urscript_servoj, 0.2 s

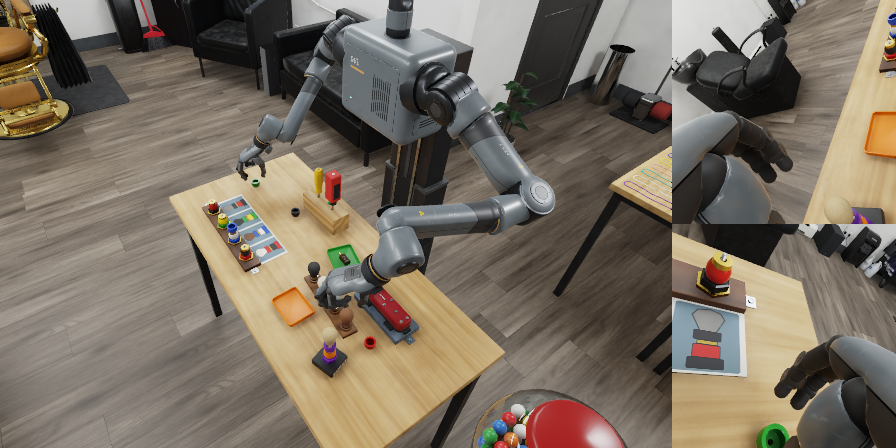R joints -35 58 -21 109 -1 -42 84, 314 -438 67, -9 8 -99, 82 -57 -12, 52, tips 17 12 123, 27 81 125, 6 81 125, -13 40 66. L joints -13 60 8 119 77 -64 -24, 469 370 288, 0 0 -100, -76 65 0, 58, tips 17 -10 124, 27 -84 125, 6 -85 125, -13 -40 66. Torso joints 836. Base. Camera 813 811 1064, -42 -59 -69, -82 57 1
servoj([-0.6094, 1.0161, -0.3663, 1.9095, -0.0093, -0.7404, 1.4688]) # right
rq_move(116) # right
set_thumb([0.017, 0.012, 0.123]) # right
set_index([0.027, 0.081, 0.125]) # right
set_middle([0.006, 0.081, 0.125]) # right
set_ring([-0.013, 0.040, 0.066]) # right
servoj([-0.2186, 1.0546, 0.1324, 2.0833, 1.3382, -1.1256, -0.4190]) # left
rq_move(101) # left
set_thumb([0.017, -0.010, 0.124]) # left
set_index([0.027, -0.084, 0.125]) # left
set_middle([0.006, -0.085, 0.125]) # left
set_ring([-0.013, -0.040, 0.066]) # left
set_torso([0.836])
set_base([0.000, 0.000, 0.0000])

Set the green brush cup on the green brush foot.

servoj([-0.6301, 1.0310, -0.3659, 1.8549, -0.0180, -0.6334, 1.4355]) # right
rq_move(115) # right
set_index([0.026, 0.081, 0.125]) # right
set_ring([-0.013, 0.041, 0.066]) # right
servoj([-0.2172, 1.0547, 0.1311, 2.0820, 1.3376, -1.1256, -0.4191]) # left
rq_move(100) # left
set_base([0.000, 0.000, 0.0003])
